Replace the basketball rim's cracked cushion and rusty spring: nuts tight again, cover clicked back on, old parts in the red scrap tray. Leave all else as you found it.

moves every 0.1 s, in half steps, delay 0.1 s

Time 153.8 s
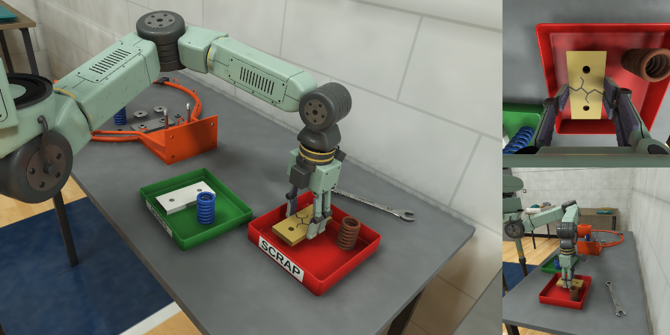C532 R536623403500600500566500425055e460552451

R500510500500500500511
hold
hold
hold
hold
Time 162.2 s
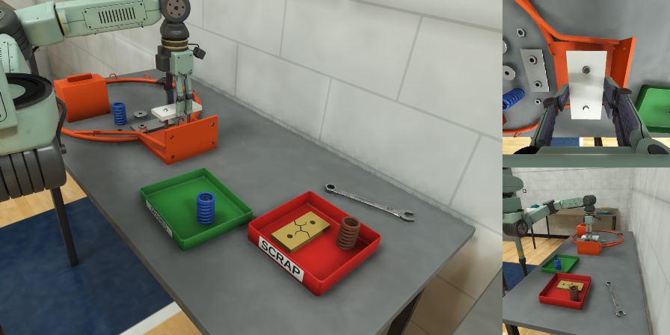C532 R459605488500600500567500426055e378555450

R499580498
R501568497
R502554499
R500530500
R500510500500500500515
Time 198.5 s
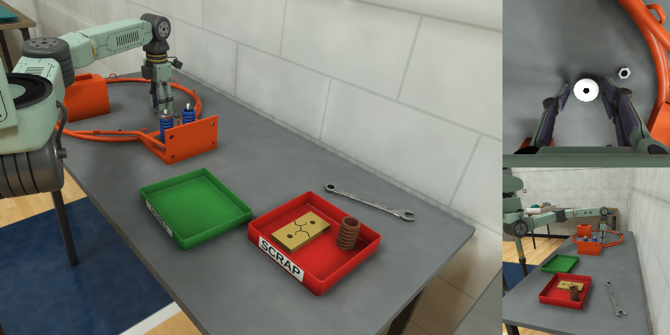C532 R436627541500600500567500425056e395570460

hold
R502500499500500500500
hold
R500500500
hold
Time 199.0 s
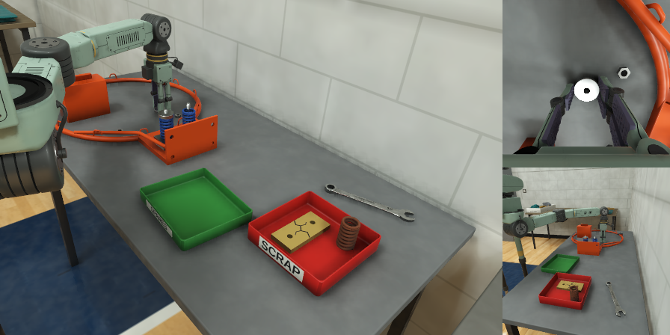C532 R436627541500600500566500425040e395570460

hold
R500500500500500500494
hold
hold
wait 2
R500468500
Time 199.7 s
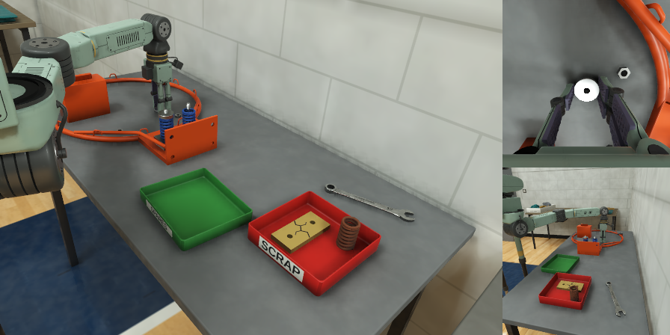C532 R436627541500600500566500425040e395570460

R500436500
R500418500
R503416497
R516424476
R529436452
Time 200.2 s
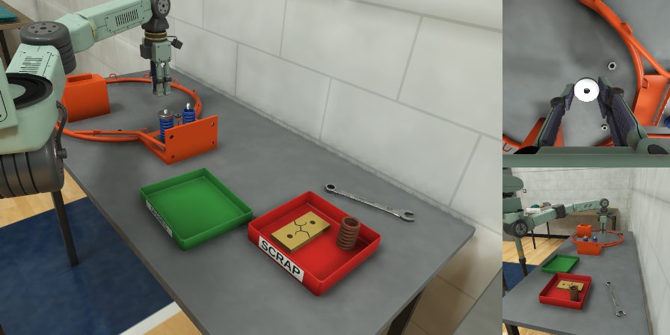C532 R437609540500600501566500425040e397562459

R541452434
R547468423
R552476419e474492490
R552476419
R551476417
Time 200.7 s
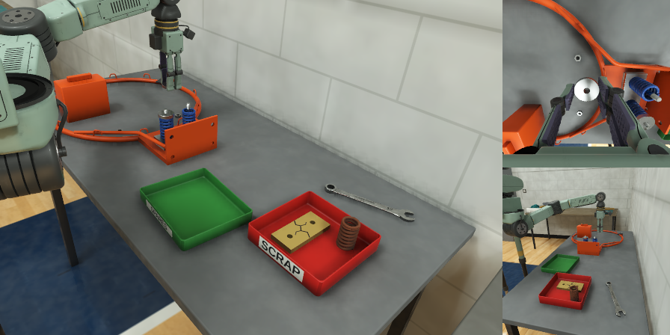C532 R449598520500600501566501425040e389556455

R551474417
R552474419
R552480419
R539502435
R526520458
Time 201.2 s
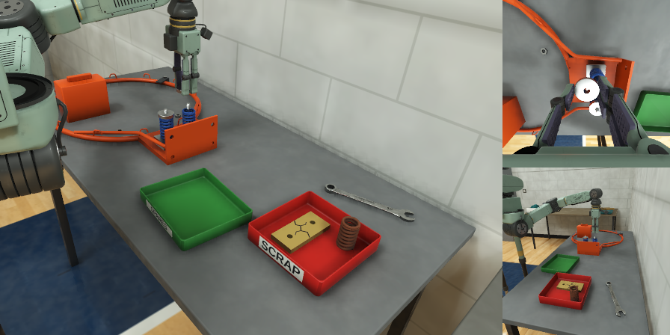C532 R463592498499600501566501425040e387551453

R515524478
R506514493
hold
hold
R500500500
hold
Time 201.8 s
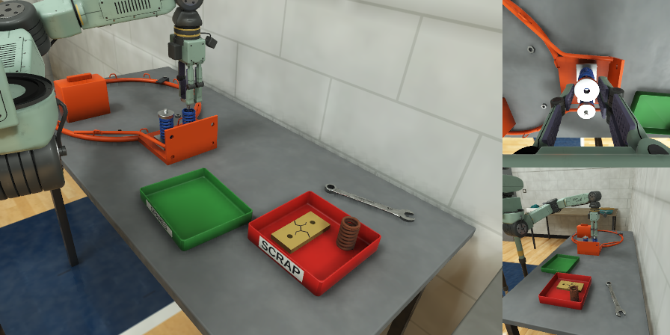C532 R466596494500600500566500425040e387552454

hold
R500502500
R500504500
R500508500499498498500
R500508500
R500508500500500500500
R500508500
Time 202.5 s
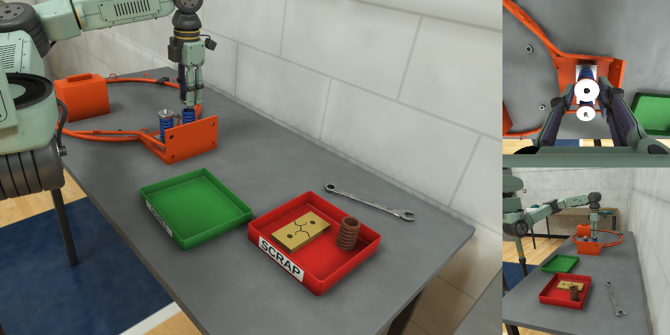C532 R466598494501600500567500426040e386553454

hold
hold
hold
R500516500
R500532500
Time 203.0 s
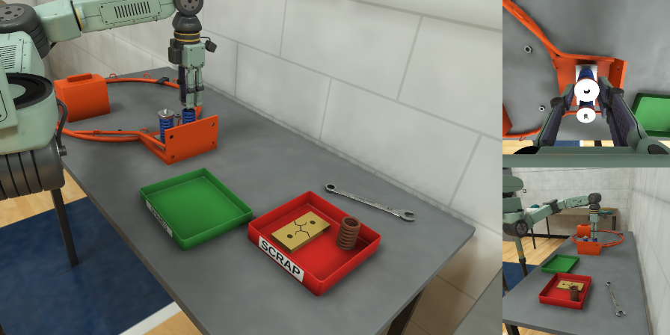C532 R466599494500600500567500425040e386554454

R500526500
R500514500500500500516
hold
hold
hold
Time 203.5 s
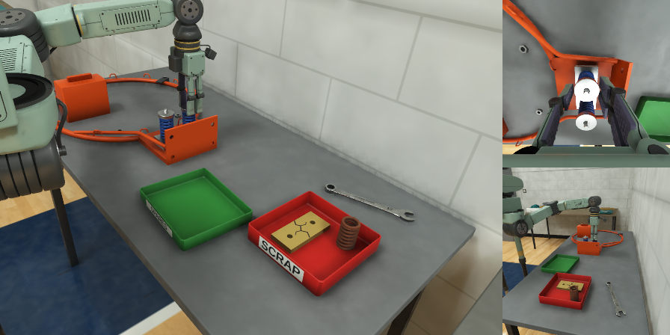C532 R466604494500600500567500425047e386556454

hold
hold
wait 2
R500472500
R496448500500494500474
R477448503500464500500
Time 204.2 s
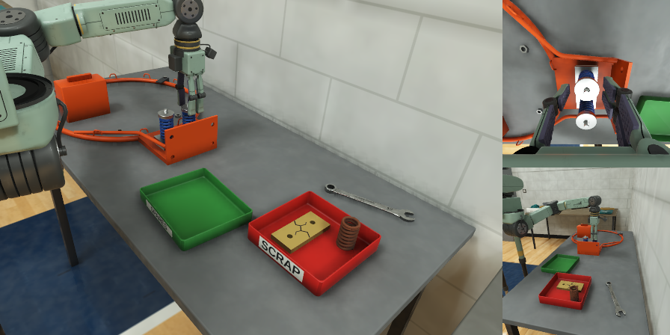C532 R466602494500600500567500425056e386555454

R453464507500430500500
R429490511500416500500
R410512513500414500500
R403526513500412500500
R403532513500410500500
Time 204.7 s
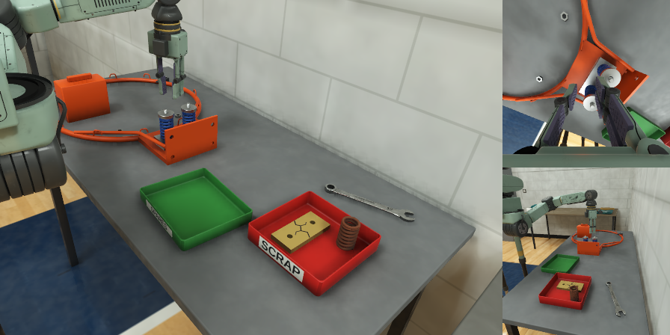C532 R451595496500600501597500476030e376549447

R406538515500410500500
R410542513500412500500e449512463
R408542514500412500500
R414542513498414501500
R432550510500418500500
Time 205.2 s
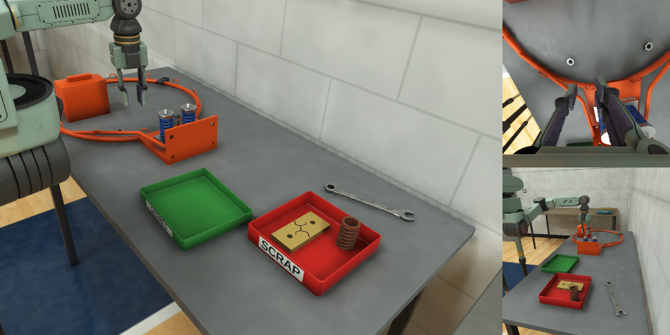C532 R425605500500600501582500557030e361551436

R461554506500434500500
R482548503500462500500
R496534500501488502500
R500518500
hold
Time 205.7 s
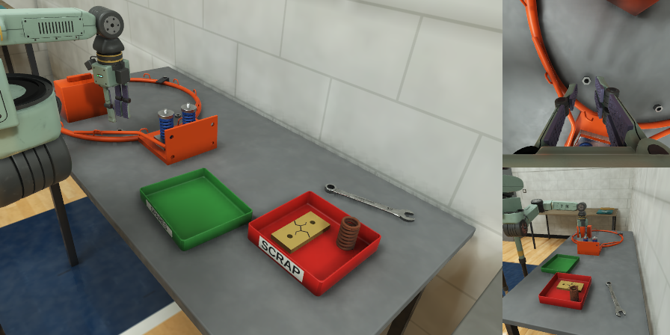C532 R414618501500600500544500590030e356554432

R502500499
hold
R500502500500496500500
R498512501499472498500
R500522500499448498500
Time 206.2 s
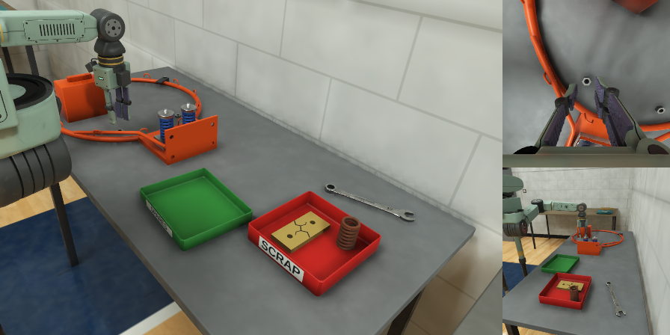C532 R415619501499600500543500590030e356554432

R500526500500440500500
R501526502500444500500
R501524502500466500500
R500524500
R500516500
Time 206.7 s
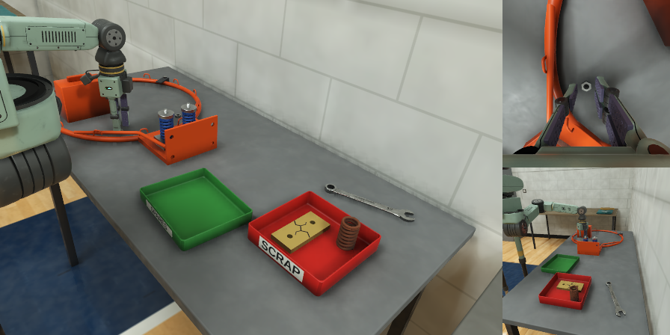C532 R415626502500600500499500600030e357554433

R500508500500500500482
hold
hold
hold
hold
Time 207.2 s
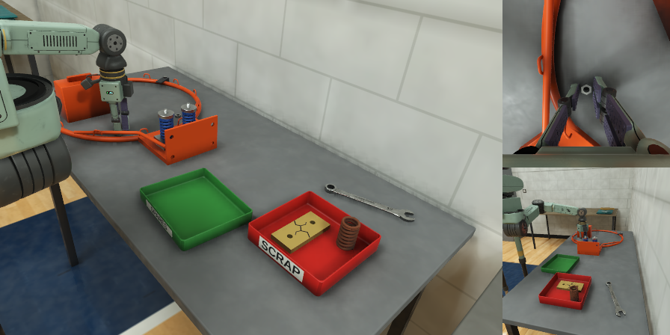C532 R415628502500600500498500600020e357555433

hold
hold
R500500500500500500493
R500500500500500500504
hold
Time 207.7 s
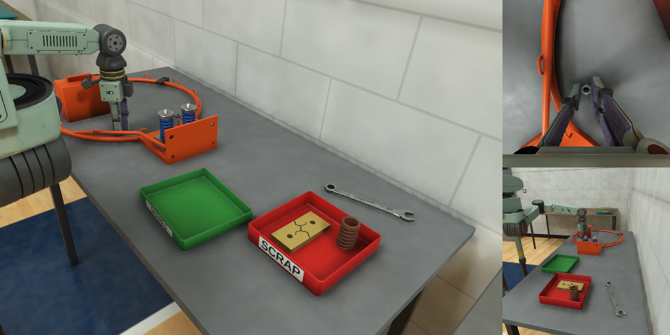C532 R415628501500600500498500600016e357555433

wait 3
R500470500
R500438500e501476493
R499420498e502470490
R504416498500502500500
R523424488500506500500
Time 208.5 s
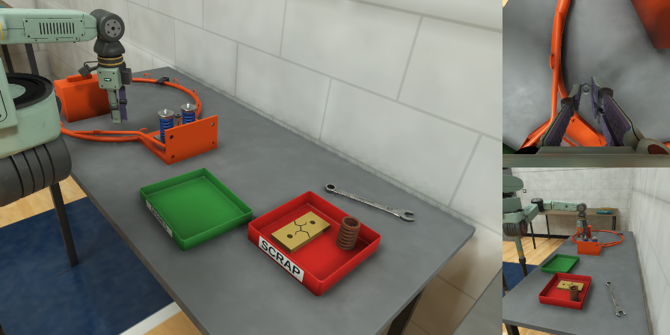C532 R415617501500600500498500600016e357551432

R546432476500508500500
R568448466500510500500e519488514
R579464461498510501500e522506525
R582470458498508501500e526500526
R586468456499510498500
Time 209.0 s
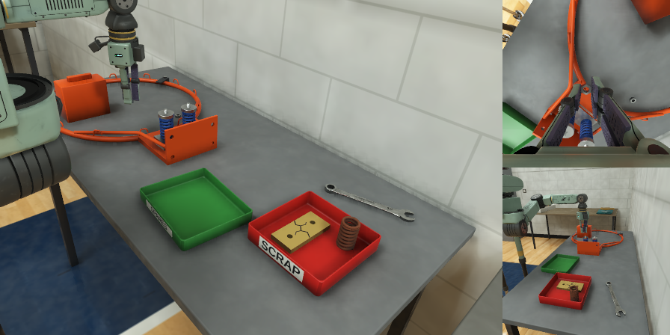C532 R428600495500600501505499600016e361545434

R586468456499510498500
R580474459500508500500
R562496467500508500500
R544518476499508498500
R522522490499506498500
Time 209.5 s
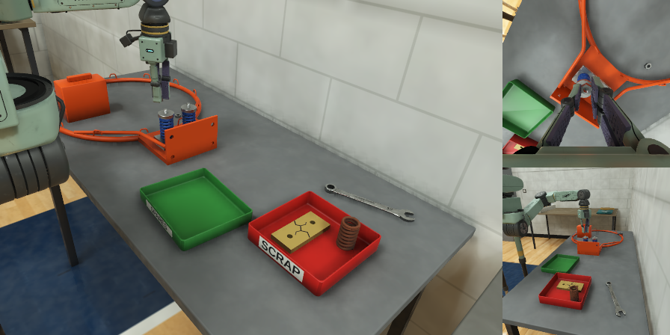C532 R450594483499600501514499599016e371540440

R507514497
hold
hold
hold
hold
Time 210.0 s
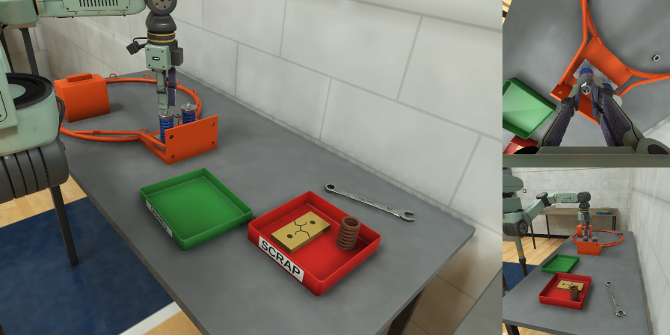C532 R453597482500600500517499599016e372542441

R499502503
R499506503
R499508503498500501500
R500510500
R500510500
R500510500
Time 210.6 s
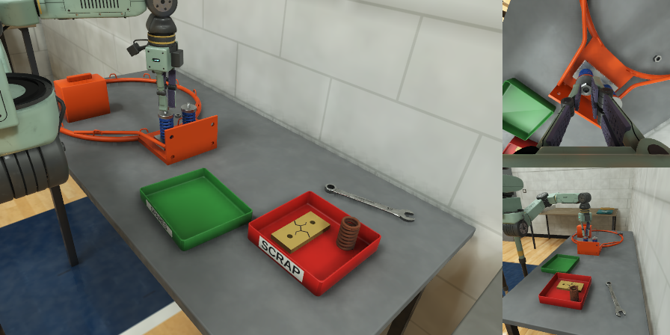C532 R453599482500600500517500599016e372542441

R498506501
R498500501
hold
hold
hold
hold
